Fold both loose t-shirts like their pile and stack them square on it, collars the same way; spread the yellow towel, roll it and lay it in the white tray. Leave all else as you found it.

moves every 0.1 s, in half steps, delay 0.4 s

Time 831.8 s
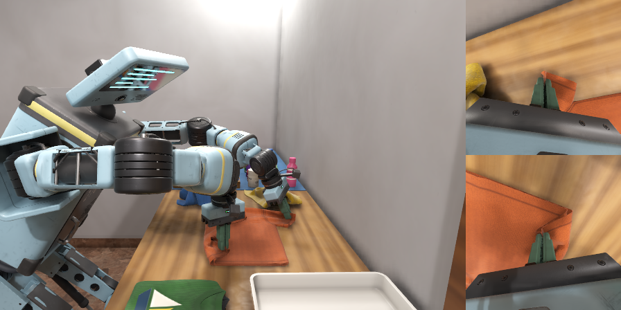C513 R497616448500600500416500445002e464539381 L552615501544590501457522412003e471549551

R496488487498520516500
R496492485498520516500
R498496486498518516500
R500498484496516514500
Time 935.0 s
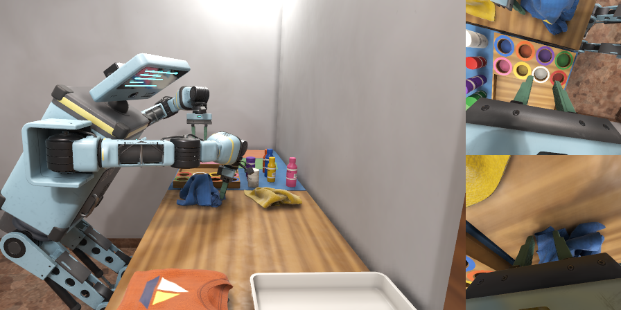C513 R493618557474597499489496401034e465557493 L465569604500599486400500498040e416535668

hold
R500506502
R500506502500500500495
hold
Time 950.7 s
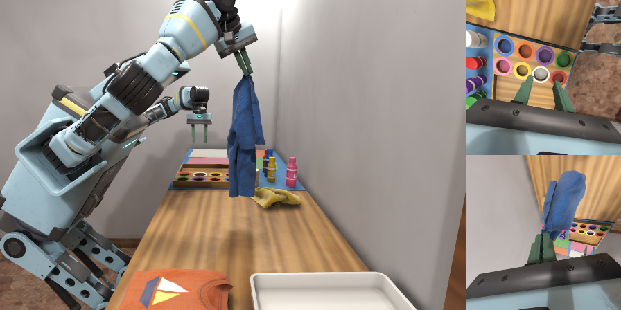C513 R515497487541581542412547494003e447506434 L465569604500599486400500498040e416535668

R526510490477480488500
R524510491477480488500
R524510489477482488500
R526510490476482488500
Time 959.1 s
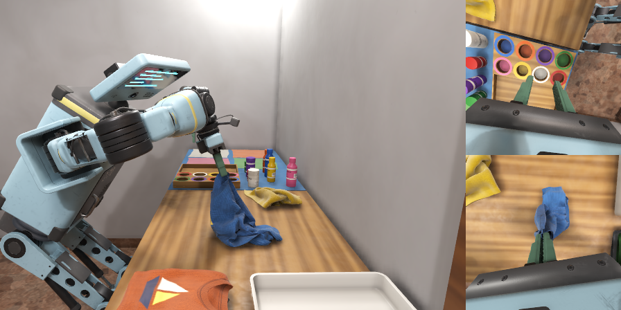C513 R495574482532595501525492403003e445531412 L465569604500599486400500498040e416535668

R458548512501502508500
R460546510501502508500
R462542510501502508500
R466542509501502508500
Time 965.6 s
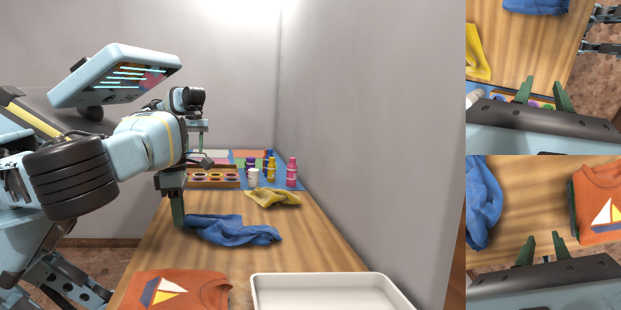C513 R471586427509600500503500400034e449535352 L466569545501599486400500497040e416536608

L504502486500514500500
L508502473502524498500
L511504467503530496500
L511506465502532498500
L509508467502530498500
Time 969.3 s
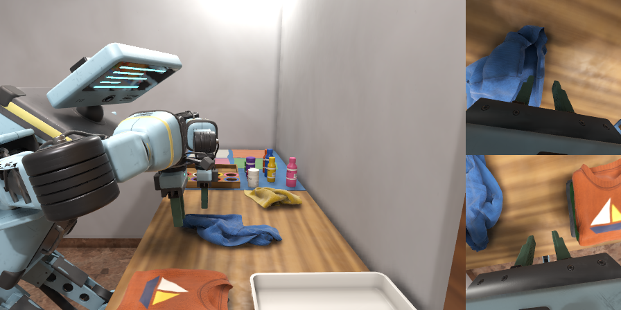C513 R471586427509600500503500400034e449535352 L479604500500600500494500600037e457544574

L500534498
L503534496
L503534496
L500532498
L500520498
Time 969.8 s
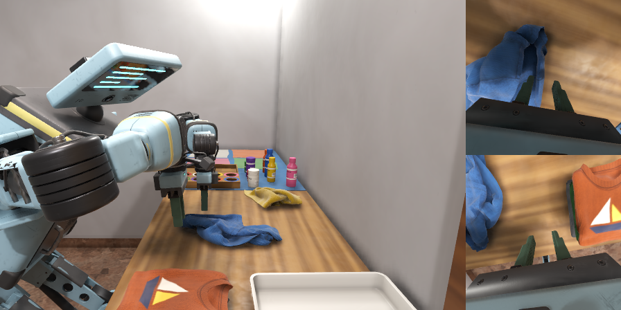C513 R471586427509600500503500400034e449535352 L479607500500600500494500600037e457546574

hold
hold
L500498500500500500493
hold
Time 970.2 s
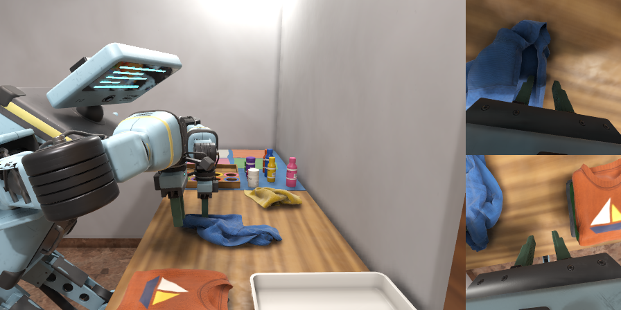C513 R471586427509600500503500400034e449535352 L480614499500600500494500600037e458550573

L500500500
hold
L500500500500500500494
hold
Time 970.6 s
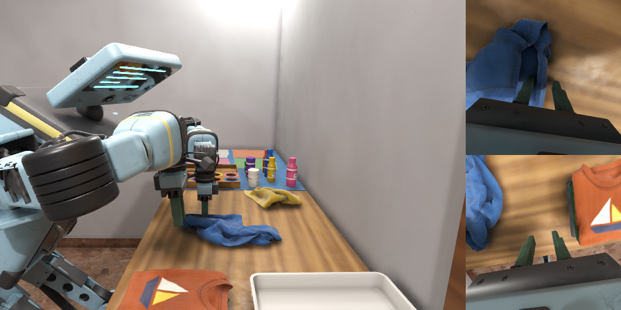C513 R471586427509600500503500400034e449535352 L480615499500600500494500600031e458550573

L500500500500500500494
hold
L500500500500500500492
hold
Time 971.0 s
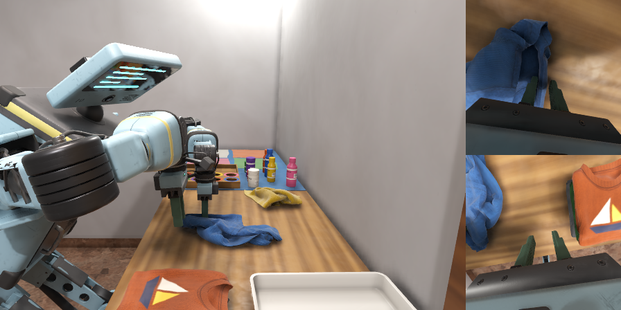C513 R471586427509600500503500400034e449535352 L480615499500600500494500600024e458550573

hold
hold
L500500500500500500497
hold
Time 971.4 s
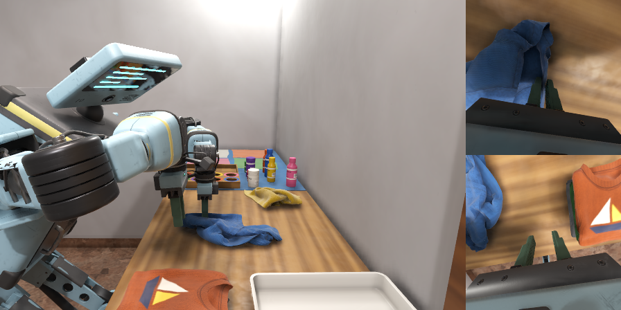C513 R471586427509600500503500400034e449535352 L480615499500600500494500600010e458550573

hold
hold
L500500500500500500495
hold
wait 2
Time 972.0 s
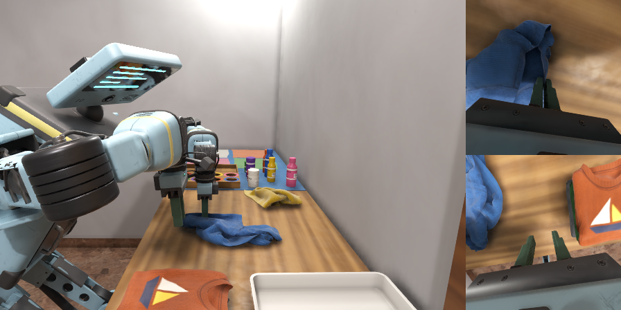C513 R471586427509600500503500400034e449535352 L480615499500600500494500600005e458550573

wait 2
L499496508498490500500e495494509
L498490516494478501500e486490522
L497486520492474501500
L497488520494474501500
L497490518494472501500
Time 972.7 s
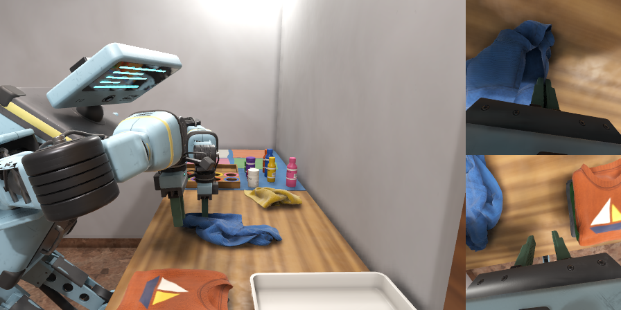C513 R471586427509600500503500400034e449535352 L480615499500600500494500600002e458550573

L497490518494472501500
L495492519491474503500
L495494519491474503500
L495496517493472503500
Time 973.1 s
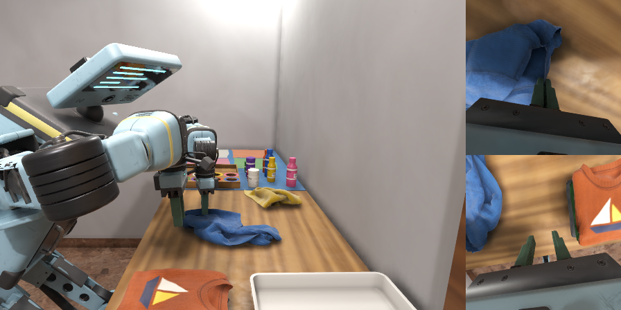C513 R471586427509600500503500400034e449535352 L479612503500600495474505597002e455549578

L495496517493470505500
L495496517493470507500
L493496517493472507500
L491498517493472505500e478498523
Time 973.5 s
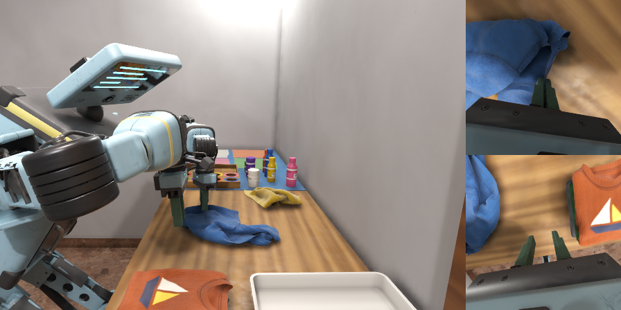C513 R471586427509600500503500400034e449535352 L478611507500599489455510589002e450550585

L491498519491470505500e474500526
L491498519491470507500e471500528
L491496517493472507500
L489498517493472505500
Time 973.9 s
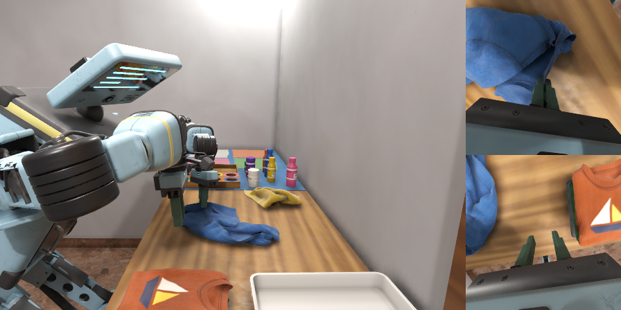C513 R471586427509600500503500400034e449535352 L477610511498599484437512577002e446551590

L489500517493470505500
L489498519491470507500
L487498516491472507500
L487500516493472507500
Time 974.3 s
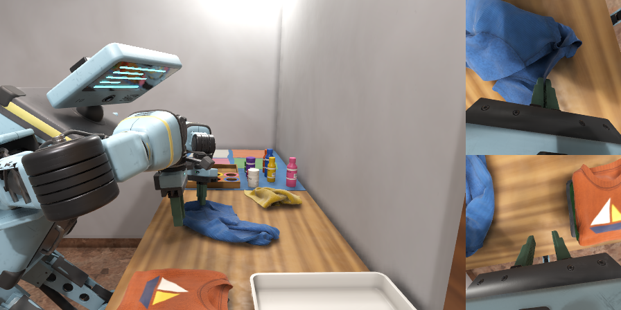C513 R471586427509600500503500400034e449535352 L475609515498597478421512560002e440550595

L490500515493472505500
L493500509495482503500
hold
L500500500
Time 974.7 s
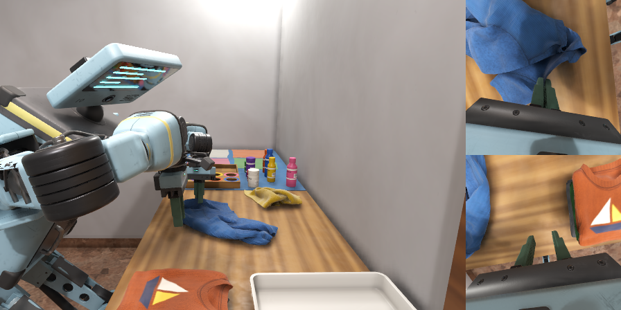C513 R471586427509600500503500400034e449535352 L472609518500596471409512541002e434552600

hold
hold
hold
R501500533 L500500502492496501500
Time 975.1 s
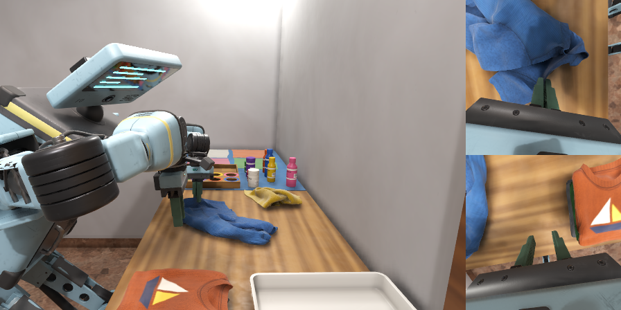C513 R471586427509600500503500400034e449535352 L471609520501595469405510530002e430553603

R504500565502498502500 L500500502485494504500
R506502582 L499500504481492505500
R504502578502498502500 L500500502481492505500
R503504573502498502500e537492564 L500500502481492503500
R504504569504498503500e530492565 L500500502481494503500
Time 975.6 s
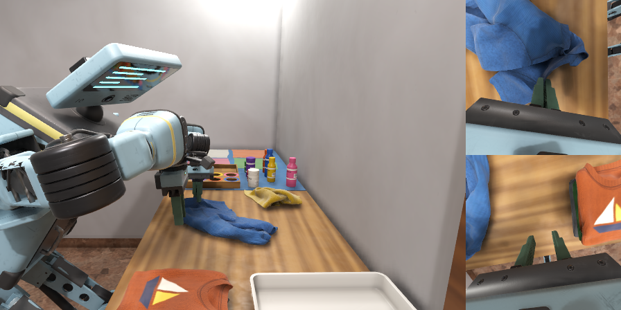C513 R471586431509600500503500400034e450534354 L471609520501594465405511529002e429553604

R504504567e527494563 L500500502481492505500
R504504567502500502500e525498560 L498500502481492505500
R504506565502498502500e521498560 L500500502481492503500
R504508563504498503500 L500500502481492505500
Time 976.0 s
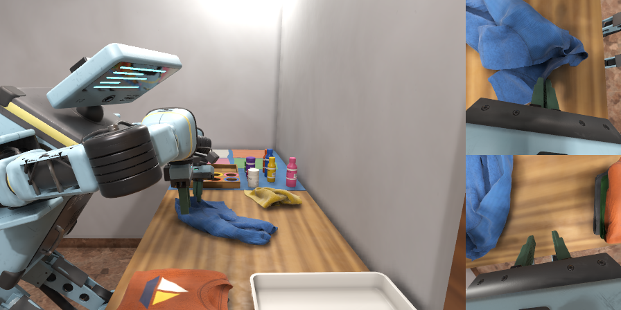C513 R472587448507600502505501400034e460533369 L471609521500588453403511522002e423555607

R505506561 L500500502481494505500
R503506559502498502500 L500500502481494503500
R501508557502498502500 L500500502481492503500
R502510555504498503500 L498500502481492505500
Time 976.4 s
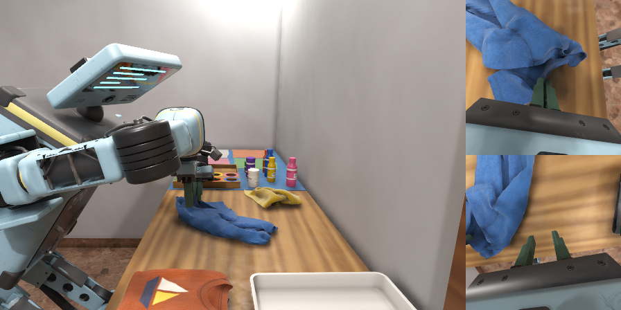C513 R473588463505600503506503400034e466532382 L471609521500580441402511515002e418557609

R504510553 L498500502481492505500
R504510551502498502500 L500500502483492504500
R503510549502498502500 L500500502490496502500
R501510547502498502500
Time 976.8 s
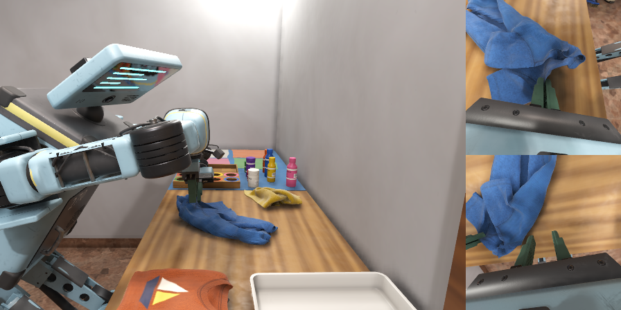C513 R473590475503600504507504400034e469533394 L471609521501571430401509508003e413559611

R501510545
R502512543502498502500
R502516541e499506534
R502518539
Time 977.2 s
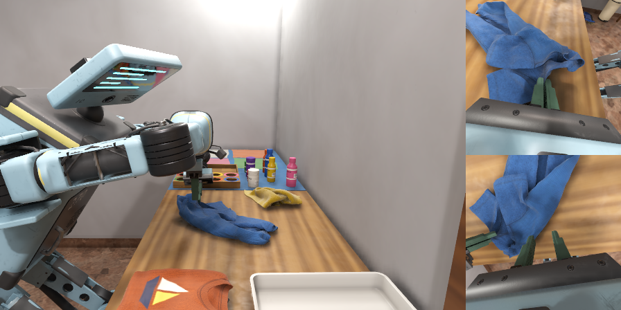C513 R474592486501600506508506400034e470536405 L471609522502564423400507503003e410560612

R502520537
R503526535
R503528533502498498500
R501530531 L500500500
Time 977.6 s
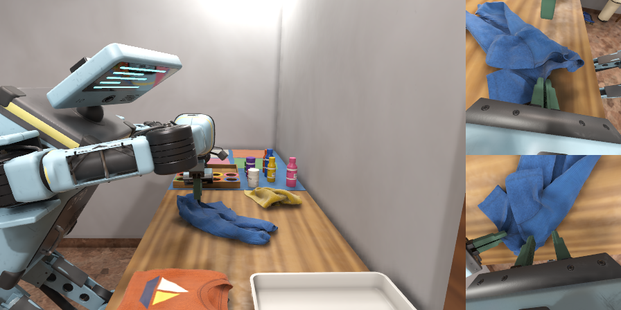C513 R474595496500600506509506401034e470538414 L471609522502564423400507504003e410560612

R500530528
R500530526
R502520516500498500500
hold
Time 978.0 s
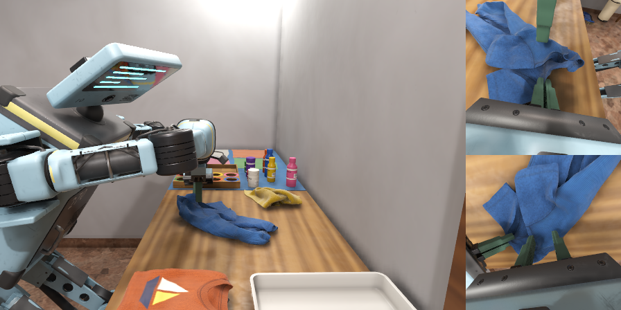C513 R475601503500600507510507401034e470540421 L471609522502564423400507504003e410560612

R500500500500500500500
hold
R500500502
R507506507498496500500
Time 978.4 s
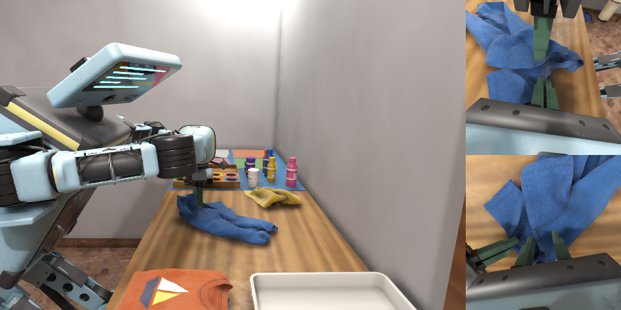C513 R475606507500600507511507401034e469544427 L471609522502564423400507504003e410560612

R516514513496494499500
R516518513496494499500
R511520510496494499500
R505524505
R502526502
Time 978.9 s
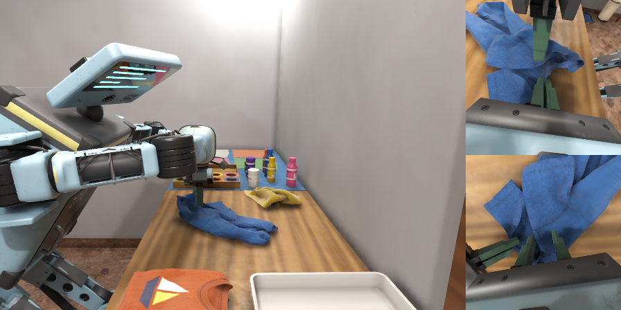C513 R475606508500600506512506401034e469544428 L471609522502564423400507504003e410560612

R500524500
R500520500
R500512500
R500504500500500500496
